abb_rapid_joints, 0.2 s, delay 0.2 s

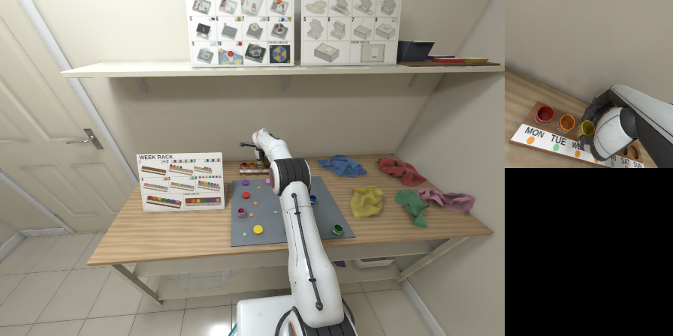R joints -3 54 55 -29 42 18, 906 18 62, 0 0 -100, 97 -26 0, 28, tips 21 42 176, 34 91 178, 9 91 177, -15 61 79, -31 60 72. Torso joints 458. Base. Camera 28 149 736, 77 -7 -63, -9 -100 0
MoveAbsJ [-2.6,54.2,55.3,-29.3,41.9,18.5], vmax, fine, tool0;
g_MoveTo 28.0;
Set_thumb [20.7,41.6,175.7];
Set_index [33.6,90.8,177.8];
Set_middle [9.0,91.1,177.4];
Set_ring [-14.8,60.9,79.3];
Set_little [-31.5,59.9,72.2];
Set_torso [458.4];
Set_base [0.0,0.0,0.0];

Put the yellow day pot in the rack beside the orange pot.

MoveAbsJ [-2.7,54.7,55.7,-29.5,40.8,19.4], vmax, fine, tool0;
g_MoveTo 13.2;
Set_thumb [21.4,55.4,171.9];
Set_index [32.5,83.3,175.9];
Set_middle [8.6,84.2,174.9];
Set_ring [-15.1,61.3,78.7];
Set_little [-30.8,59.8,72.2];
